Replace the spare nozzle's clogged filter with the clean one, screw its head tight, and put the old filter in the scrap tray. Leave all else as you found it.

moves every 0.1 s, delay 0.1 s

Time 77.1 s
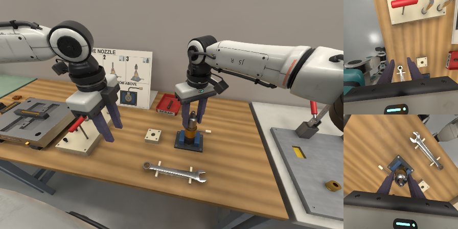C543 R524598338500600500413500450049e566524277 L459587318500600500521500598045e388519291

R500500500500447500500
R499500500500447500500
R500500500500447500500e500500500
R500500500500447500500
R500500500500447500500
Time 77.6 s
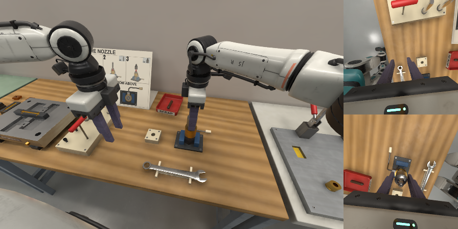C543 R524597339500600500507500400049e567526277 L459587318500600500521500598045e388519291

R500501500500447500500
R500500500500447500500
R500500500500447500500
R500500500500448500500
R500500500500448500500
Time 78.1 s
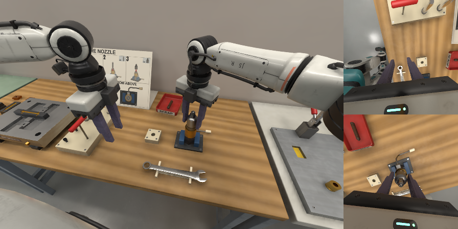C543 R523598339500600500588500453049e568528278 L459587318500600500521500598045e388519291

R501500500500447499500
R500500500500448499460
R500500500500457500460
R500500500500468500460
R500500500500483500461
